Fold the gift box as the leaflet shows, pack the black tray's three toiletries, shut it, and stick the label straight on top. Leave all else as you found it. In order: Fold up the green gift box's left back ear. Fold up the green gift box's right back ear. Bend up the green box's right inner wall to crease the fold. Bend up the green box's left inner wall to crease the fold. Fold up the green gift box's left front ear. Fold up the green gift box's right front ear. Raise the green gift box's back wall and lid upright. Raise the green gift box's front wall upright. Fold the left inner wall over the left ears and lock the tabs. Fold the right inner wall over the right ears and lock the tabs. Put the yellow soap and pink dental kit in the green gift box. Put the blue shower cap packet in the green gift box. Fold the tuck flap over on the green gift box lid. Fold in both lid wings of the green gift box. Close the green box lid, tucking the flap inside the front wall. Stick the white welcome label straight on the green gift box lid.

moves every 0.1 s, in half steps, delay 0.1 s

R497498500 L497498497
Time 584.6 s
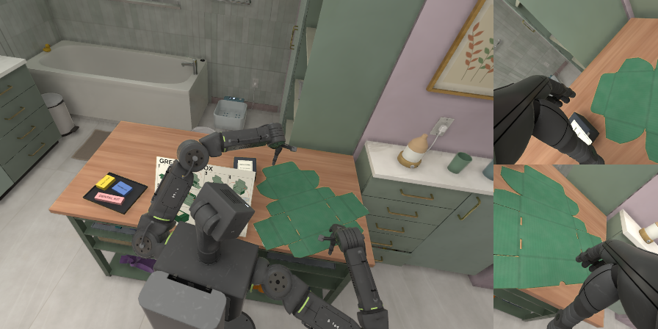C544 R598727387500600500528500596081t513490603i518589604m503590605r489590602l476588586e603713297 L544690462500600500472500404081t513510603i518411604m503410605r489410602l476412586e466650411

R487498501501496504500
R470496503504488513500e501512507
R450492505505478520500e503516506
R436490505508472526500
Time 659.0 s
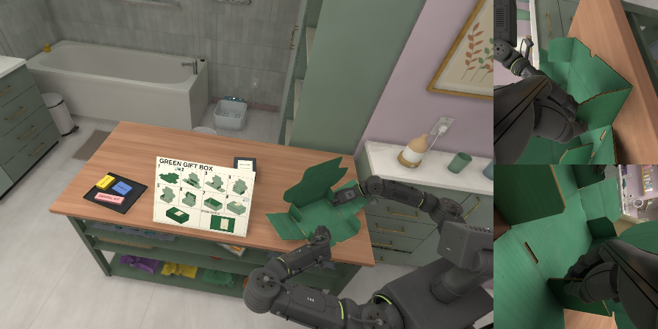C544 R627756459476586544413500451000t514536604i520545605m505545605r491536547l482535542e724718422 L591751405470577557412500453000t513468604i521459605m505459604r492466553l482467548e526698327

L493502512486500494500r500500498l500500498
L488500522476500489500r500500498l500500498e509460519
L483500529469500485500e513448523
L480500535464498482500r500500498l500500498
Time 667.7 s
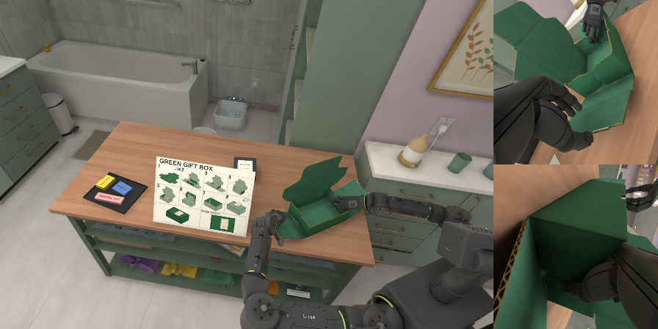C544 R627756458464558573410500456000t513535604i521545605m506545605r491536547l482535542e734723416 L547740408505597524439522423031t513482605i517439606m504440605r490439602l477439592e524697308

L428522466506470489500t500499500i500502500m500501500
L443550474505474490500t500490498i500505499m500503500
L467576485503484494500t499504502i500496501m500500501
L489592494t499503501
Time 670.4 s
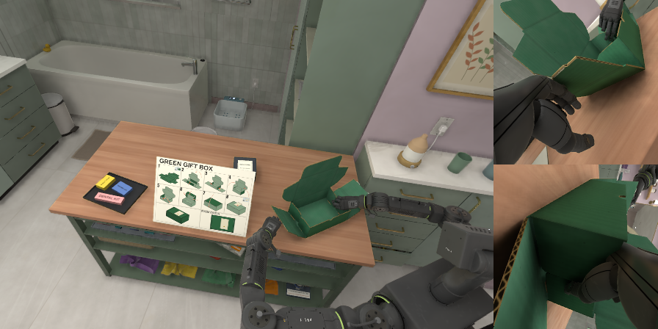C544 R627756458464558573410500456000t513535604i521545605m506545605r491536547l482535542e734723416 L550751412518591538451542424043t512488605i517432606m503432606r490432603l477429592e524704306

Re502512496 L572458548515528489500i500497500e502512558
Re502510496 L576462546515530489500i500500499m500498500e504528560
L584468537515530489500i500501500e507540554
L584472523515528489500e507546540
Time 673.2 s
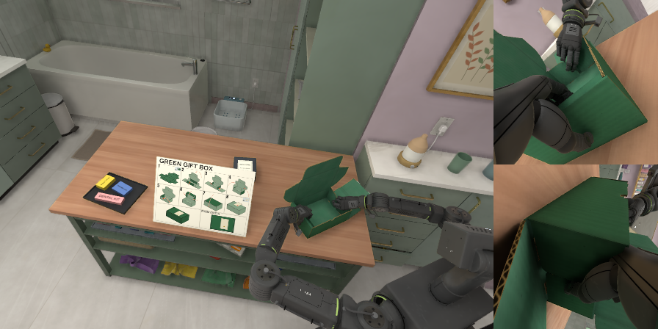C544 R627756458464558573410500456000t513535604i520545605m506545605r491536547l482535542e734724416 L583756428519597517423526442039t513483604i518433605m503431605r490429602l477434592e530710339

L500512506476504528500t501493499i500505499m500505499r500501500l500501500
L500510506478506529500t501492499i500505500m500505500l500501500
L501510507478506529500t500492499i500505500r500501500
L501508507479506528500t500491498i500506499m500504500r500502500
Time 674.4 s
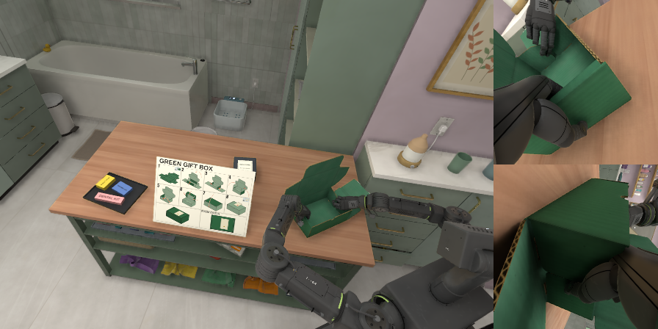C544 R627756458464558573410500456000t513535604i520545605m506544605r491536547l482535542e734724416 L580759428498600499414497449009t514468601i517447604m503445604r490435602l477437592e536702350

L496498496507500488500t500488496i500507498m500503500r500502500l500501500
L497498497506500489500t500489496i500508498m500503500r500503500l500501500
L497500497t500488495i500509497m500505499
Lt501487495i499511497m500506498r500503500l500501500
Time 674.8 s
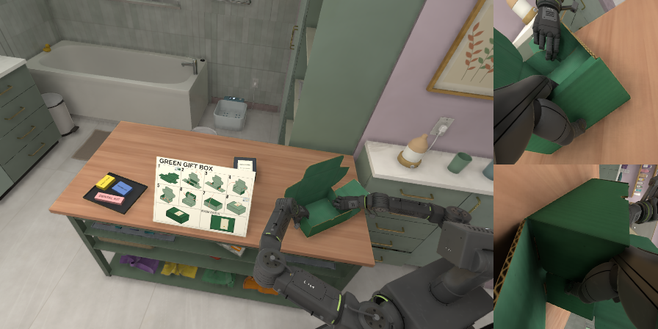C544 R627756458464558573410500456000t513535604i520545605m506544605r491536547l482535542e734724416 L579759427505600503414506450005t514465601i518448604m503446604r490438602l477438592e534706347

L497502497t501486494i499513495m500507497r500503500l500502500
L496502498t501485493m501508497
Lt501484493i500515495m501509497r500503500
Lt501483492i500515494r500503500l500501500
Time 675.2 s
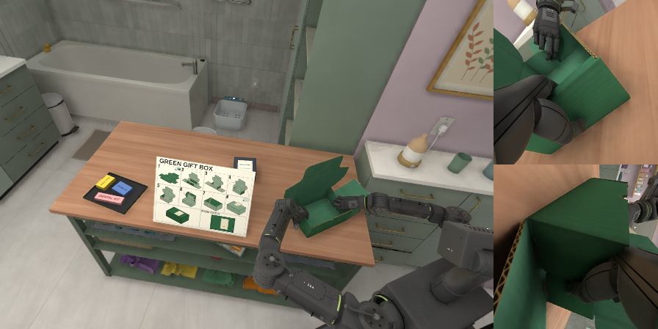C544 R627756458464558573410500456000t513535604i520545605m506545605r491536547l482535542e734724416 L579759427506600504414507450004t514464601i517448604m503447604r490441602l477439592e533706347

Lt501482492i499516494m500510496l500501500
Lt501481490i498518493m500511495r500503500
Lt501480490m500512495r500503499l500501500
Lt501484492i500515494m500509496
Lt501495498i501505498m500503499r500499500
Lt500501500i501499500m500499500l500499500
Lt500501500i500498500m501498500r500497500l500498500
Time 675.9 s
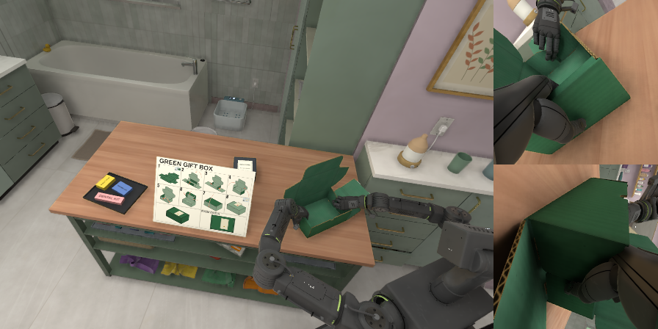C544 R627756458464558573410500456000t513535604i520545605m506545605r491536547l482535542e734724416 L579759427506600504414507450004t514464602i518448605m503447605r490445601l477440592e533706347

Lt500502500i500498500m500498500r500497500l500497500
Lt500502500i500498500m500498500r500496500l500497500
Lt500509501i500495500m500495500r500494500l500495500
Lt499515502i499491500m500490500r500492501l500492500
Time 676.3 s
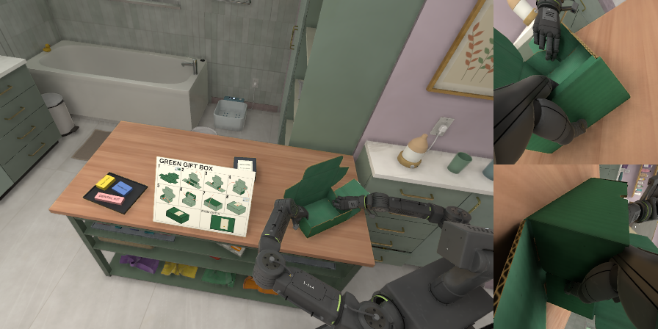C544 R627756458464558573410500456000t513535604i520545605m506545605r491536547l482535542e734724416 L579759427506600504414507450010t514466602i518444605m503443605r490441601l477437592e533706347

Lt499515502i499490500m500490500r500494501l500492500
Lt499511501i499492499m500492499r500498500l500494499
Lt500506501m500497500r500502500l500494499
Li500501500m500502500
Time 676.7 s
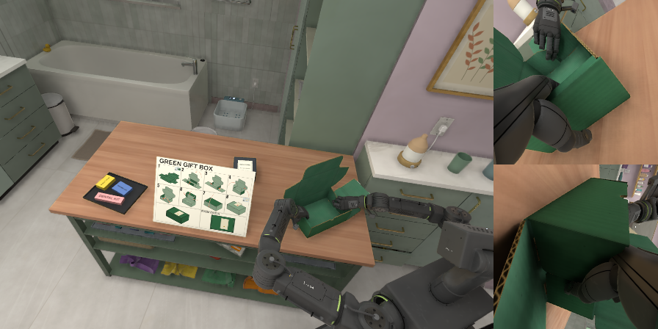C544 R627756458464558573410500456000t513535604i520545605m506545605r491536547l482535542e734724416 L579759427506600504414507450036t513481604i517433605m503432605r490433602l477429592e533706346

L501498499t500502500i500504500m500505500l499500500
L501490499t500501500i501505501m500505500r499503500l500503501
L504476499r499503500l500504501
L507454499501498499500l500504501e500476500
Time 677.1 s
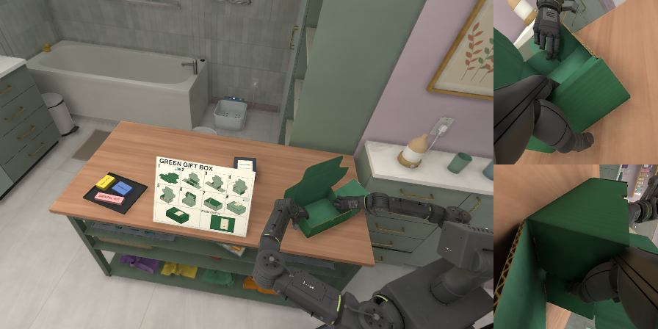C544 R627756458464558573410500456000t513535604i520545605m506545605r491536547l482535542e734724416 L579759427506600504414507450037t513484604i517435605m503435605r490435602l477427591e533706346

L508434500i500501500m500502500l500504500e499468496
R501506504 L510424499500498497500r500502499l500505500e500464497
R501502504 L506424497500498497500l500504500e500470497
R501498504 L486442494500494497500r501500500l500503500e495474486
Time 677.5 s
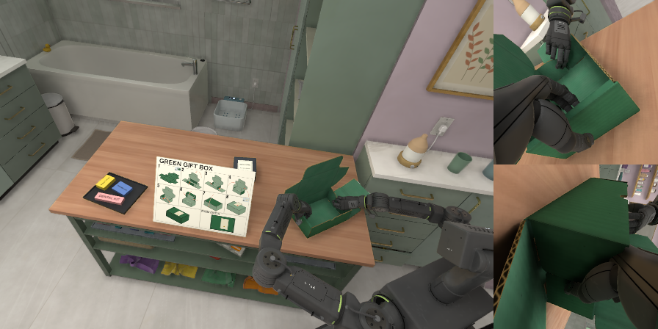C544 R627756458464558573410500456000t513535604i520545605m506545605r491536547l482535542e734724416 L580748427507600504414508449035t513485605i518437606m503437605r489437602l477432592e533701346

R503496503 L468466489501490499500e489484477
R501496501 L471484489m500499500r500498501e489496477
L485494492500496500500r500499500
R500498500
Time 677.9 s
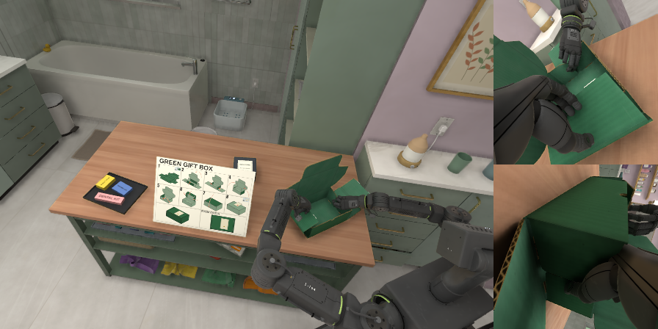C544 R628756458464557574410501456000t513535604i521545605m506545605r491536547l482535542e734724416 L576741426507600505417509445035t513485605i518437605m503437605r490437602l477435592e531698342

L501500499
hold
hold
hold
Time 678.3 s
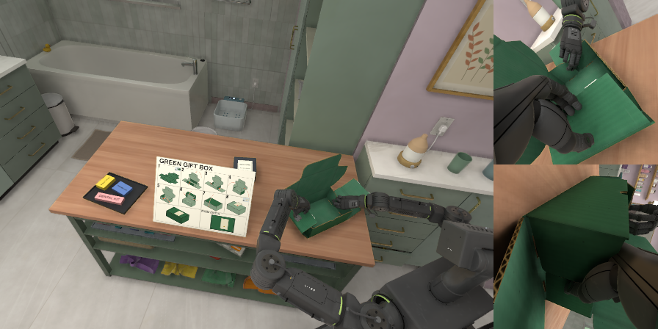C544 R627756458464557574410500456000t513535604i521545605m506545605r491536547l482535542e734723416 L576740426507600505417509445035t513485605i518437605m503436605r490436602l477435592e531698342

L500500497
L499502496
hold
Rt503533480i496484492m498486491 L500500497
hold
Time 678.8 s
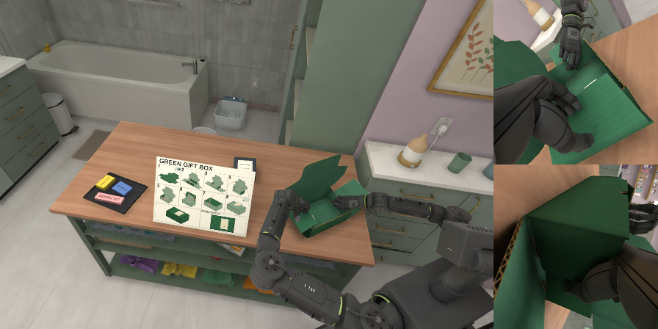C544 R627756458464557574410501456000t513535604i520545605m506545605r491536547l482535542e734724416 L576741425507600505417509445035t513485605i518437605m503436605r490436602l477435592e531698341

Li500499500
hold
L500498497501500499500t500502500i500497500m500498500r500498500l500498500
R501500499 L497498491510498490500t500508500i500492500m500492500r500492500l500492500
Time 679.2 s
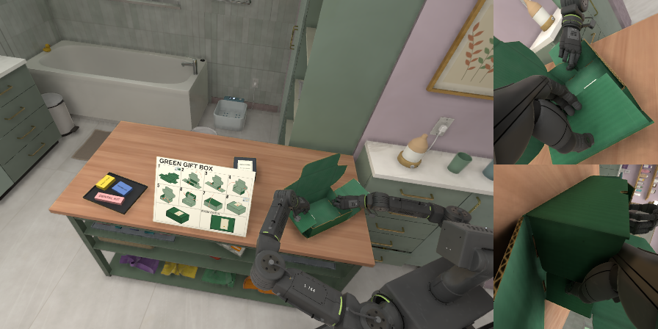C544 R627756459464557574410501456000t512536604i517546605m506545605r491536547l482535542e734724416 L576741425507600505417509445036t513485605i518437605m503436605r490436602l477435592e531698341

R504500499501500501500 L491498484519496479500t500509500i500492500m500492500r500492500l500491500
R506500500 L484498480526494473500t500507500l500494500
R506500500 L482498478531494468500r500497500
Rt504532481i499483492m498484491 L485500481531494468500
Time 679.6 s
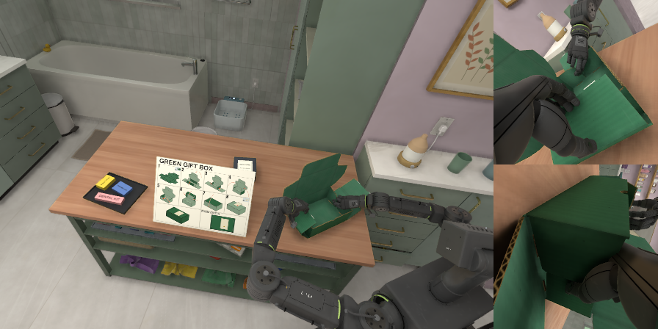C544 R628756459464557574410500456000t512536604i517546605m506545605r491536547l482535542e735723416 L574740423520597517421526445052t512493605i518429605m503429605r490428602l477426592e528702335

R503502500 L488500481531492468500
R503504500 L488502481529492467500
Ri497485493 L489506483528494468500
L495524491522496477500
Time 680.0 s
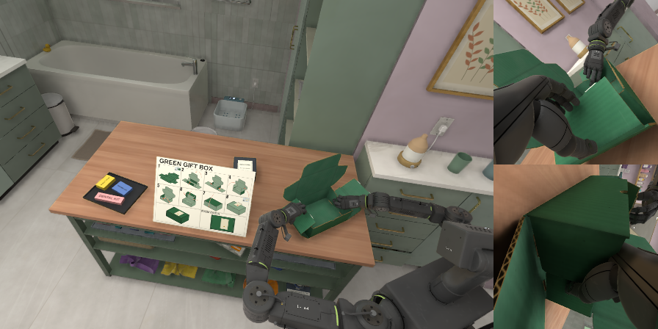C544 R628756459464557574410500456000t513536604i520545605m504545606r491536547l482535542e735723415 L572740421537586536431551449053t513494605i518428605m503428605r489427602l477426592e525711324

R501504501 L506544500513498488500e507556490
R501504501i500482491m500484490 L529536514506498495500e511548515
L550514524e510526531
L563498532e510508543
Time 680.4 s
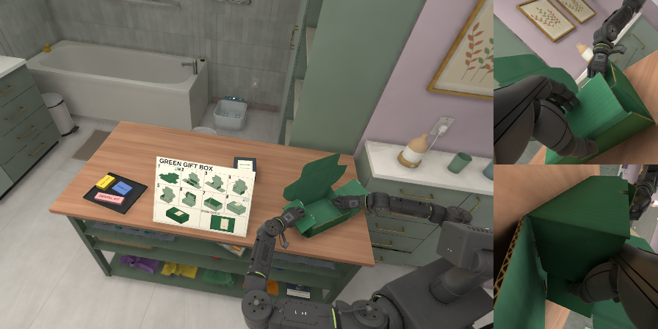C544 R628756459464557574410501456000t512536604i518546605m504545606r491536547l482535542e735723416 L574746422543579544437561453053t513494605i518428605m503428605r489427602l477426592e526720320

Rt503532481i497485493 L565498532e510502546
Ri496487494 L546500523e507502531
Ri496486493 L524500511
Ri498483492 Lt501498500
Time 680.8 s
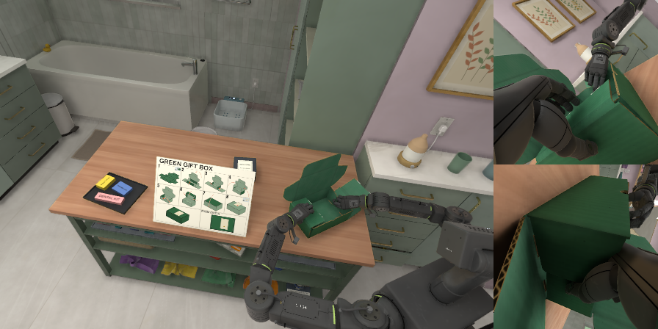C544 R628756459464557574410500456000t512536604i519546605m505545606r491536547l482535542e735723416 L584746427543579544437561452054t512495604i518428605m503428605r489427602l477426592e528721328

Ri497484493
Ri499483492
Ri497485493
Lt501498500
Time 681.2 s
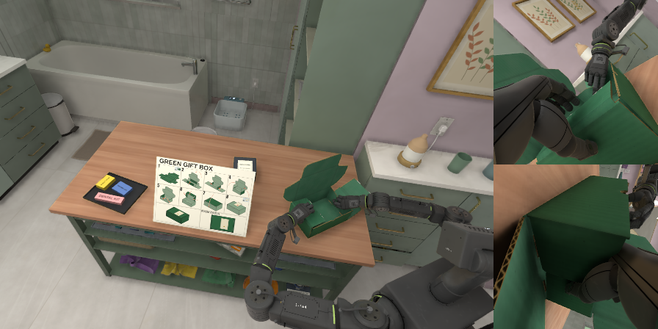C544 R628756459464557574410500456000t513536604i520545605m505545606r491536547l482535542e735723416 L584745427543579544437561452053t512494604i518428605m503428605r489427602l477426592e528721328

hold
Ri499483491m499484489 Lt501497500
hold
hold
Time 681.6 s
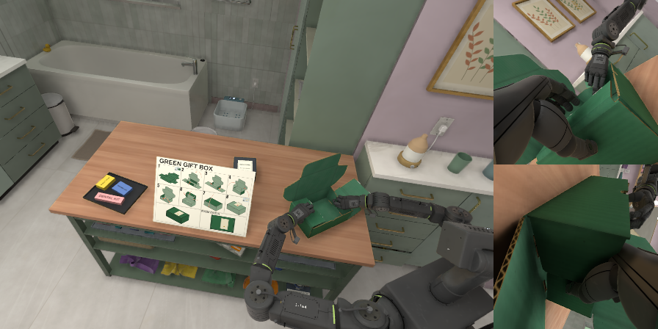C544 R628756459464557574410500456000t512536604i518545605m505545605r491536547l482535542e735723416 L584745427543579544437561452053t513494604i518428605m503428605r489427602l477426592e528721328

Ri497485493m500485490 L503510503494502505500
L504522504490502512500
Ri496487494m500485491 L505530506487502515500t500498500
Ri494489495 L505532506485502516500i500502500m500503500r500503500l500502500
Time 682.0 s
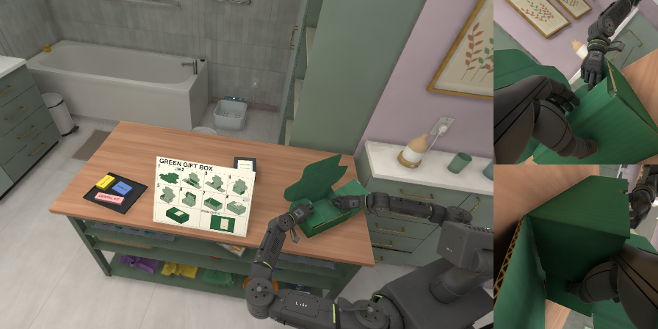C544 R628756459464557574410500456000t513535604i523545605m504545605r491536547l482535542e735723416 L584748427540582540433556451052t513493604i518428605m503428605r489427602l477426592e528720329

L506526503484502518500t500491500i500504500m500502500r500506500l500506500
Ri496485493 L507520504482500519500
L508516503480500519500t501491500i500504500m500502500r500505500l500505499
L510516505480498519500t501493500i500504500m500503500r500501500l500503500
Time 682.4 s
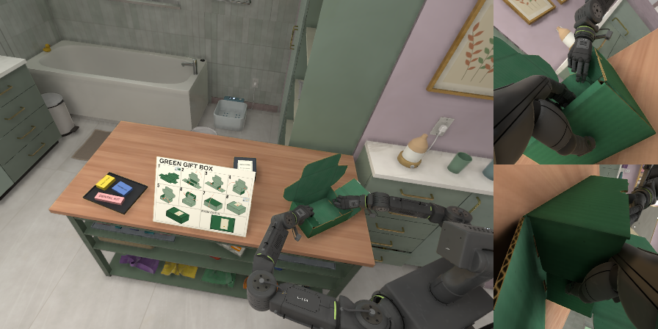C544 R628756459464557574410500456000t512536604i520546605m505545605r491536547l482535542e735723416 L585753428531590531428543446045t512488604i518431605m503430605r490432602l477432592e529716334

L508516503478498520500r500501500l500502500e510458537
L506516503475500523500t501493499i500503500m500503500r500501500l500502500e514458542
L503516503474500525500t501492499e517458544
L503516503475502526500t501490498i500504499m500504499l500503500e521464546
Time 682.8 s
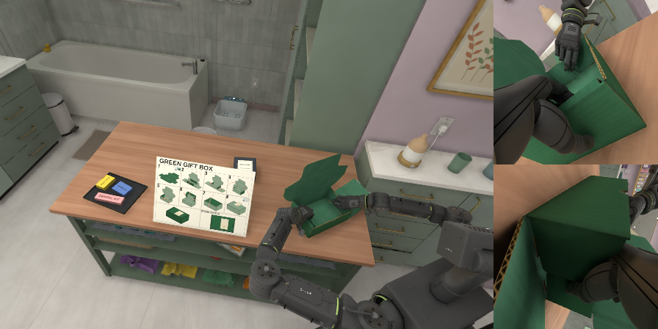C544 R628756459464557574410500456000t512536604i520546605m505545605r491536547l482535542e735723415 L585756428518597517423525441039t512486604i518435605m503433605r489433602l477435592e530709340

L503514506476504528500t501489498i500505499m500504499r500502500l500503500e524466546
L503510506476506528500t501488498i500506499m500505499e527468546
L501510507478508529500t501488498m500504500r500502500l500503500e531474551
L500508506481508526500t501488498i500504500m500504500r500502500e531476548
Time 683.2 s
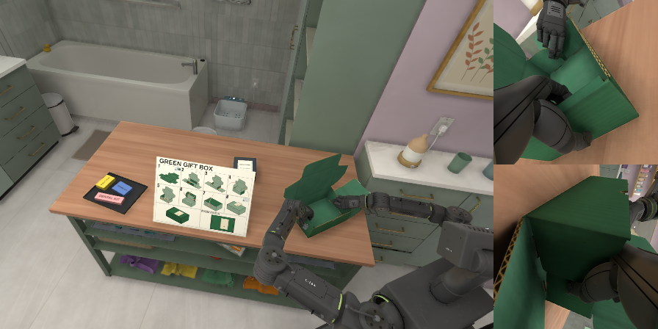C544 R628756459464557574410500456000t512536604i520546605m505545605r491536547l482535542e735723416 L585758428502600502420502441030t513481603i518440605m503437604r490434602l477438592e534703348

L500504503487508518500t500488498i500503500r500502500
L499500499494508508500t500487497i500506499m500504499r500502500l500502500
L496498496500508500500t500486497i500507499m500505500r500503500l500503500
L495498494504508493500t500486496i500508498l500503500
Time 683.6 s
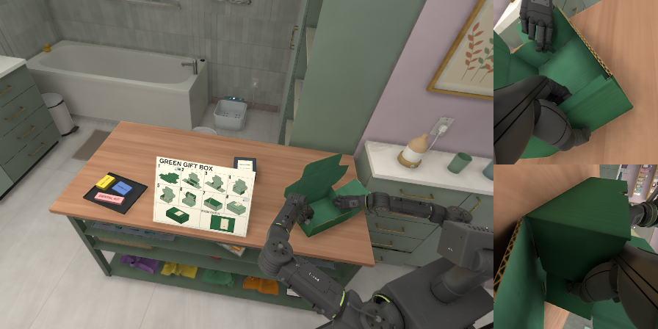C544 R628756459464557574410500456000t512536604i520546605m505545605r491536547l482535542e735723415 L584759428491599494417490445021t513475603i518443604m503441604r490437602l477440592e538699353

Ri496484492 L495498494506506489500t500486496i499507499m500504500r500503499l500503500
L495498494509504486500t500486495i499508498m500504499r500503499l500504500
L496498496509504486500t501486495i499508498m500504499
Ri494485493 L496498496509502486500t501486495i500508497m500504499r500502500l500503500
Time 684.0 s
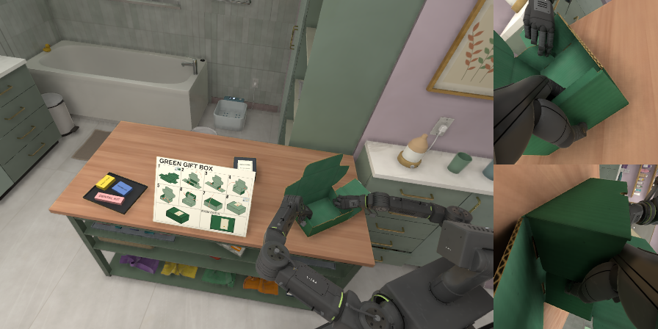C544 R628756459464557574410500456000t513536604i523546605m505545605r491536547l482535542e735723415 L582759428497600499415497447008t513468602i517449604m503446604r490440601l477444592e536702351

L497498497509500486500t501486495i500508497m500504499l500503500
L497498497507500488500t501485494i500509497m500504499r500502500
Lt501484493i500511496m500505498r500502500
Lt502483493i500512496m500506498r500502500l501503499
